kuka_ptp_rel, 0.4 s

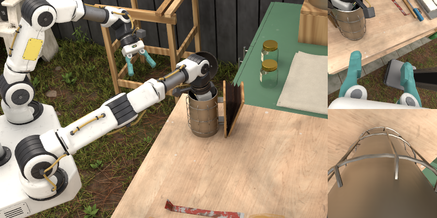R joints -4 79 50 25 129 -79 -152, 646 -33 974, 9 0 -100, 7 100 1, 39. L joints 6 25 -8 99 -126 -76 -121, 489 131 1103, 7 -75 -65, -99 -11 3, 72. Torso joints 699. Camera 123 -1227 2108, 23 72 -65, 92 -38 -10

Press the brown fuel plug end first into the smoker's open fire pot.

R: PTP_REL {A1 0.16, A2 0.68, A3 -0.04, A4 0.28, A5 -0.21, A6 0.80, A7 0.10}
R: GRIP(36.2)
L: PTP_REL {A1 -0.03, A2 0.15, A3 0.01, A4 -0.21, A5 -0.01, A6 -0.03, A7 0.11}
